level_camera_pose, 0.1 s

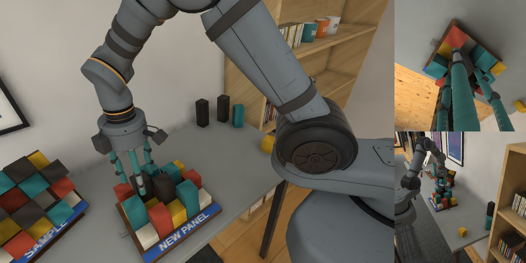R -182 418 383, -2 100 -1, -44 0 90, 68. Base. Camera 557, -3 57 82, 100 5 0
R455605346498600499456500590068 B500500500

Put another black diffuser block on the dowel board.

R455604346498600499456500590072
